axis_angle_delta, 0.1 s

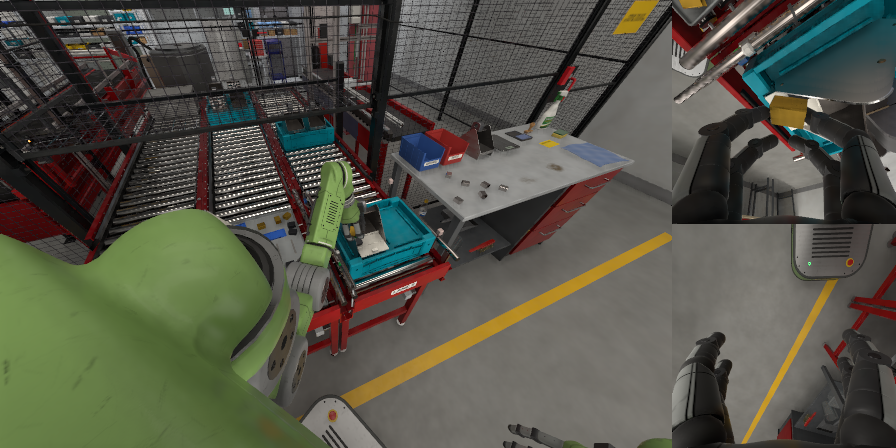R 354 -292 171, 0 0 -100, 0 100 0, 126, tips 18 -74 147, 18 74 147, -18 74 147, -18 -74 147. L 541 369 240, 23 -21 -95, 83 55 8, 31, tips 18 24 146, 18 -24 146, -18 -14 145, -18 14 145. Base. Head 43 46. Camera 92 56 838, 51 48 -72, 68 -73 0

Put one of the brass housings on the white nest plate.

right position: 0.0 0.0 0.0
left position: 3.1 -1.5 -1.0; rotation: 0.02 -0.12 0.99 15.1; gripper: 1.7; thumb: 0.0 -0.4 -0.1; index: 0.0 0.7 -0.2; middle: 0.0 0.1 0.0; ring: 0.0 -0.2 0.0
base: 0.0 0.0 0.0
